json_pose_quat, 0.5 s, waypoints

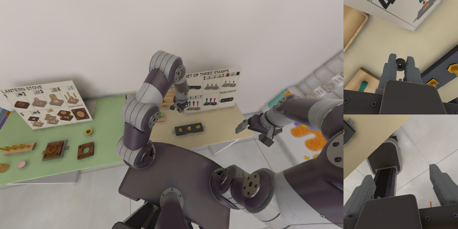R 303 -256 276, 1 0 -100, 0 -100 0, 94. L 442 114 84, 1 1 -100, -50 -86 -1, 17. Base. Camera 5 22 782, 47 17 -87, 33 -94 0
{"right": {"position": [0.303, -0.256, 0.276], "rotation": [0.002, -1.000, 0.000, -0.005], "gripper": 0.094}, "left": {"position": [0.442, 0.114, 0.084], "rotation": [0.006, -0.965, 0.260, -0.004], "gripper": 0.017}, "base": [0.000, 0.000, 0.000]}

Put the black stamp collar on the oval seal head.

{"right": {"position": [0.303, -0.255, 0.276], "rotation": [0.000, -1.000, 0.000, 0.000]}, "left": {"position": [0.400, -0.017, 0.082], "rotation": [-0.001, -0.990, 0.141, -0.002], "gripper": 0.013}, "base": [0.001, 0.000, 0.000]}
